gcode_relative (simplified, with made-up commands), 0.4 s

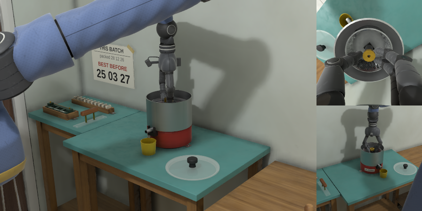R 794 -249 179, -1 0 -100, 76 64 -1, 31, tips 0 -29 176, 15 25 177, -15 25 177. Camera -559 -1104 684, 79 53 -32, 55 -84 -3

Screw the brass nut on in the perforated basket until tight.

G91 G1 X1.2 Y0.4 Z0.7 A0.4 B0.2 C41.8 S30.9
